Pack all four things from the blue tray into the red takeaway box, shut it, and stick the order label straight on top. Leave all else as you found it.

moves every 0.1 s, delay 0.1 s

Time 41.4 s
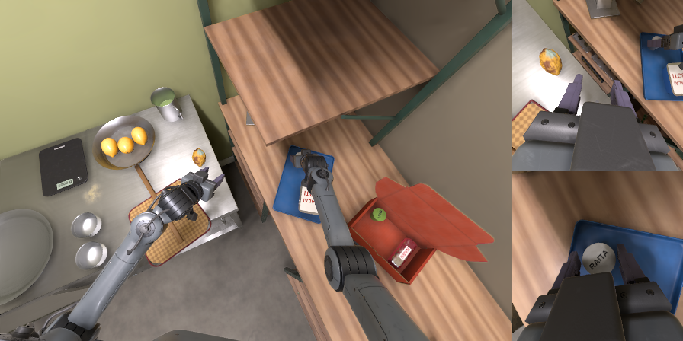C569 R553725356496584554600500508064e556638245 L467677318529571564591500459050e401643209

R500500499500500500497
hold
R500500500500500500497
hold
R500500500500500500497
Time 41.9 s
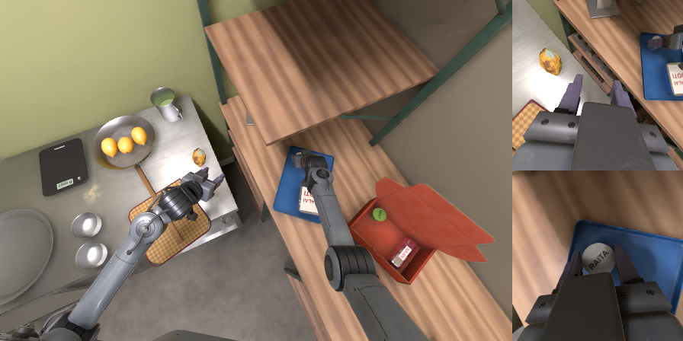C569 R553725356496584554600500508055e556638245 L467677318529571564591500459050e401643209

hold
R500500500500500500497
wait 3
R500487500
R500474499
R503466496500502500500
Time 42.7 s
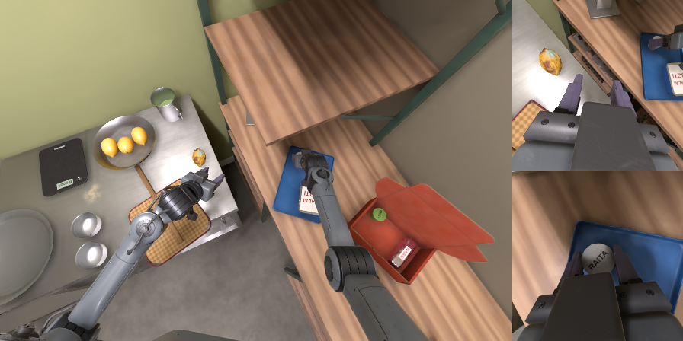C569 R553723356496584554600500508053e556639244 L467677318529571564591500459050e401643209

R507464490500504500500
R516474476500507500500
R525487464500511500500
R530494457500513500500
R529494457500514500500
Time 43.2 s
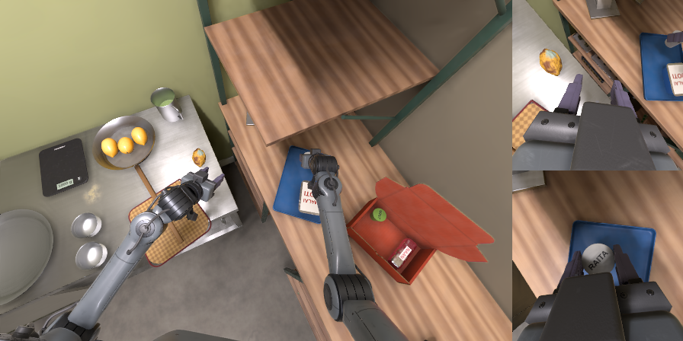C568 R560708346502584554600500497053e557647227 L467677318529571564591500459050e401643209

R529494458500514500500
R529494458500514500500
R530495457500514500500
R530495457500513499500
R529494457500513499500
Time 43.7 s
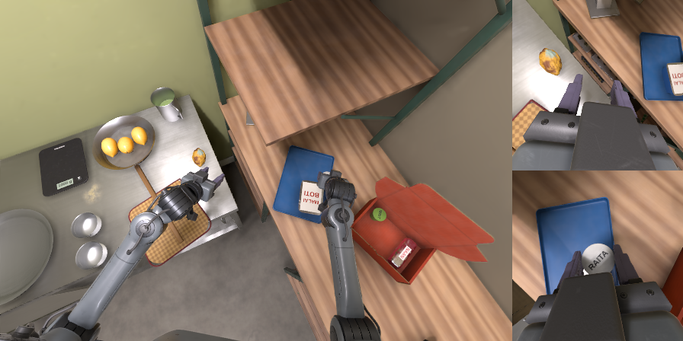C569 R575704322516584552596500471053e559652204 L467677318529571564591500459050e401643209

R529494457500514500500
R529495458500514500500
R529495458500514500500
R530495458500514500500
R532497458500514500500
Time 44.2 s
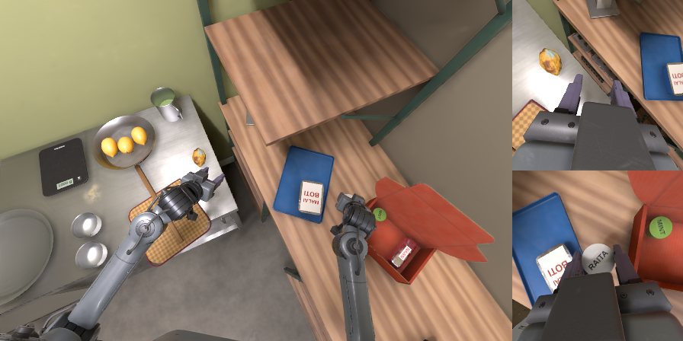C569 R591701298529584546585500447053e562651185 L467677318529571564591500459050e401643209

R534500460500513499500
R534501464500513499500
R529502472500511500500
R522503481500508500500
R512503490
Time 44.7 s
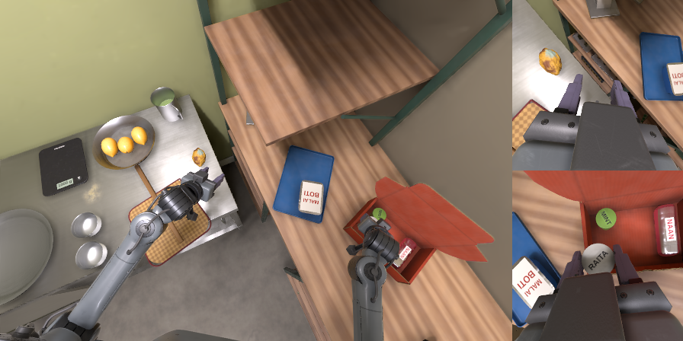C569 R609701278539584538570500428053e560648173 L467677318529571564591500459050e401643209

hold
hold
R500500500
hold
R500502500
R500512501500501500500
